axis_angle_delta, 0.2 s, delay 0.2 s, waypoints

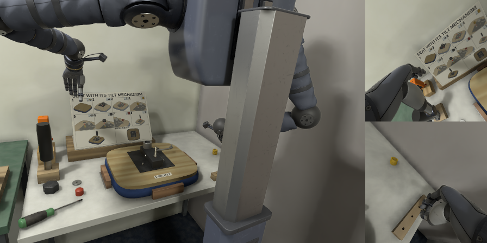R 249 -274 93, 0 0 -100, 23 -97 0, 3, tips 16 38 125, 24 54 125, 7 57 126, -10 41 61, -21 40 55. L 549 333 356, 0 0 -100, -100 0 0, 96, tips 15 12 123, 21 -106 124, 4 -106 125, -13 -107 122, -28 -104 102. Base. Camera -478 409 589, 82 -47 -31, -47 -88 8

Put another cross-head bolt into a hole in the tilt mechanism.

right position: -1.1 8.5 2.0; rotation: 0.00 0.00 1.00 15.0; gripper: 0.0; thumb: 0.0 0.4 -0.2; index: 0.0 -0.1 0.0; middle: 0.0 -0.4 -0.2; ring: 0.0 -0.1 0.0; little: 0.1 0.0 0.1
left position: 0.0 0.0 0.0; rotation: -0.10 0.00 -1.00 0.6
base: 0.0 0.0 0.0
